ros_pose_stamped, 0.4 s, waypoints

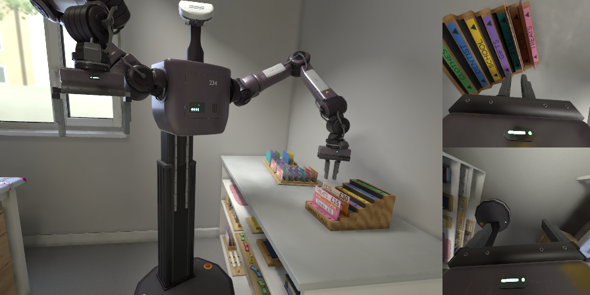R 319 -383 1134, 0 0 -100, 0 -100 0, 110. L 434 432 932, 0 0 -100, -76 -65 0, 20. Base. Camera 856 -441 1198, -79 58 -19, 59 81 4
right_pose: {position: {x: 0.3186, y: -0.3830, z: 1.1344}, orientation: {x: -1.000, y: 0.000, z: 0.001, w: 0.000}}
right_gripper: {position: 0.1100}
left_pose: {position: {x: 0.4343, y: 0.4320, z: 0.9322}, orientation: {x: -0.908, y: 0.419, z: 0.000, w: 0.001}}
left_gripper: {position: 0.0200}
base: {forward: 0.0000, left: 0.0000, turn_left: 0.000}

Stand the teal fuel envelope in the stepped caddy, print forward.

right_pose: {position: {x: 0.3184, y: -0.3828, z: 1.1344}, orientation: {x: -1.000, y: 0.000, z: 0.001, w: 0.000}}
left_pose: {position: {x: 0.3900, y: 0.4773, z: 0.9316}, orientation: {x: -0.790, y: 0.613, z: 0.000, w: 0.000}}
